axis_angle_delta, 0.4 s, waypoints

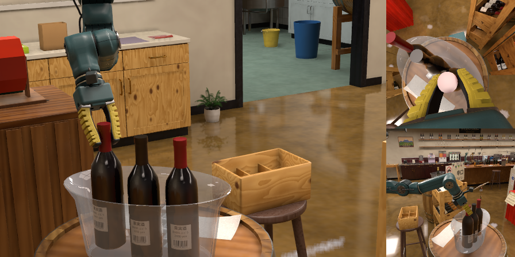R 568 -191 288, 52 3 -85, 5 -100 0, 27. Base. Camera 1910 -641 723, -86 43 -28, 46 89 -3

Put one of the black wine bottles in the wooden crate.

position: -0.6 0.8 15.1; rotation: -0.07 -0.80 0.59 0.8; gripper: 0.6
base: 0.0 0.0 0.0
